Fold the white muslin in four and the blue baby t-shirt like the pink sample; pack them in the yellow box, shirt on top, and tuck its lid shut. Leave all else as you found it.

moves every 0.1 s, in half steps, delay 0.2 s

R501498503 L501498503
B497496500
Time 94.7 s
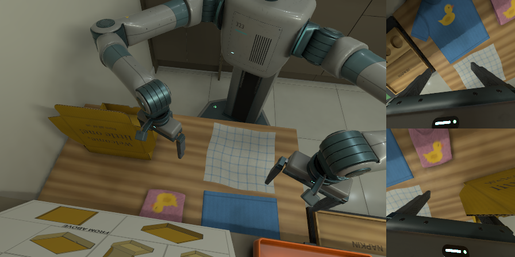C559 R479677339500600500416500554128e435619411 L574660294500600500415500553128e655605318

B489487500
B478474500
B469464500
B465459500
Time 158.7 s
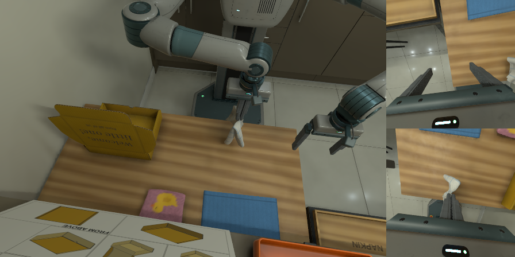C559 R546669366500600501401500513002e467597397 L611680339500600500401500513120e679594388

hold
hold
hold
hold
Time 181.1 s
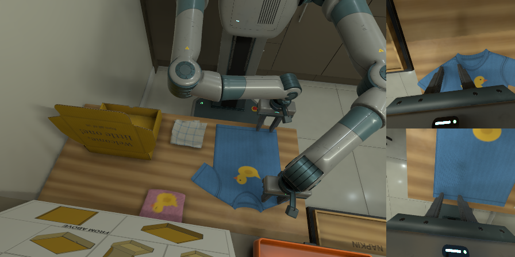C559 R580706375499600501400499510044e497628375 L574705300500600500400500510044e633613358

R502514501 L497512501
hold
hold
hold
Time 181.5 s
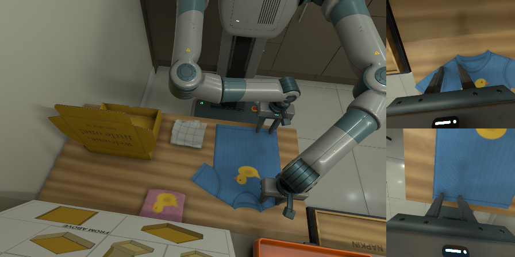C559 R581709375499600501401499510044e497630375 L574708300500600500400500510044e632615358

hold
R499500502 L499502502
R499502502 L499508502
L498510503
R499502502 L500510504
R499502502 L501508503
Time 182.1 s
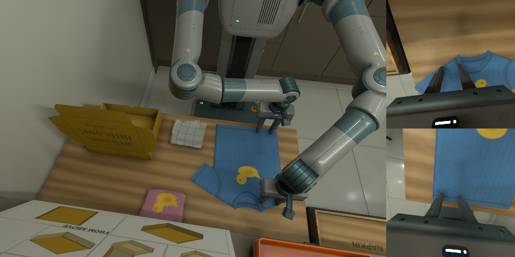C559 R581709375499600501401499510044e497630375 L573709300500600500400500510044e631615358

R499504502 L501508503
hold
R499504502500500500490 L500506504501500498492
R499504502500500500490
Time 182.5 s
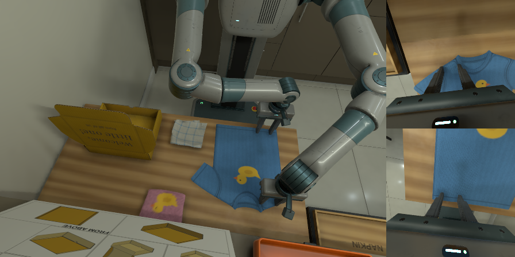C559 R581709375499600500401499510044e497630375 L573709300500600500400500510044e631616358

R499504502500500500503
L501504503500500500500
R499502502500500500494 L501506503500500500494
hold
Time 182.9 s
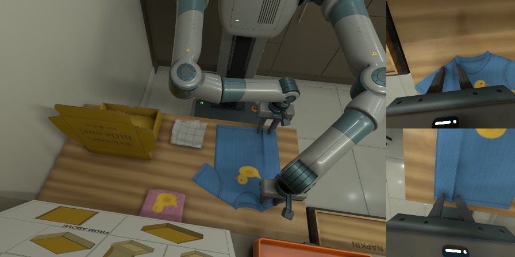C559 R581709375500600500400500510037e497630376 L573709300500600500400500510036e631616358

L503504504
R497504501
R497504501502500501493 L501504503501500498493
L501506503
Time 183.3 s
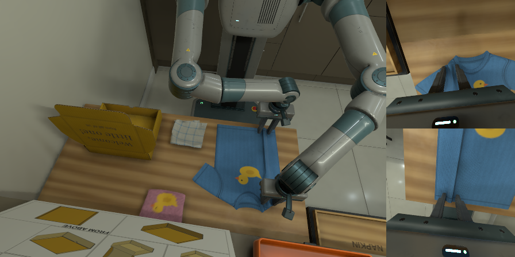C559 R581709375500600500400500510030e497630376 L573709300500600500400500510030e631616358

R499504502500500500494 L501506503500500500494
hold
R499502502500500500493 L503504504500500500493
hold
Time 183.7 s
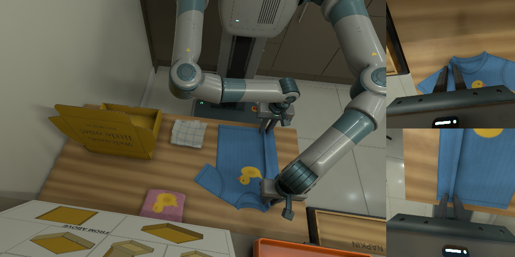C559 R581709375500600501400500510018e497630376 L573709300500600500400500510018e631616358

R497504501500500500496 L503506504501500498496
hold
hold
R499504502
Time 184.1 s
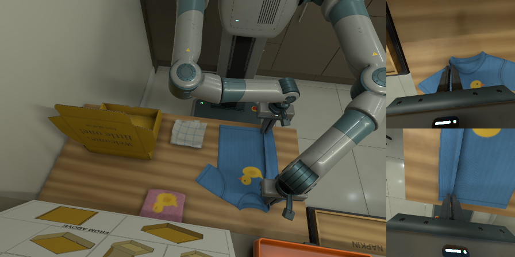C559 R581709375500600501400500510006e497630376 L573709300500600500400500510006e631616358

hold
hold
hold
hold
hold
hold
L501504503
hold
L501506503
hold
hold
R499502502
hold
R499504502
hold
hold
hold
hold
hold
hold
hold
hold
hold
hold
hold
hold
hold
hold
L501504503
hold
hold
L501506503
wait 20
L501504503
hold
hold
hold
L501506503
R498502503 L500504504
R496494503 L498496503
R495482504 L496484503
R494470503 L494472503498502499500
